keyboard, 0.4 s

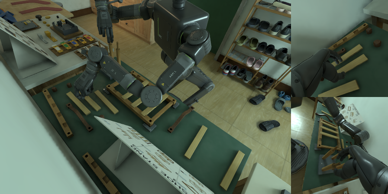R -178 433 812, 0 100 0, 28 0 -96, 34, tips 15 22 124, 24 71 125, 6 72 125, -10 40 66, -22 39 60. L -268 584 516, 0 100 0, 68 0 73, 35, tips 15 -22 124, 24 -72 126, 6 -72 125, -10 -41 66, -21 -39 60. Base. Camera 635, 5 75 66, 100 -7 0

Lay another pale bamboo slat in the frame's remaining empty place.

L> f18 x1
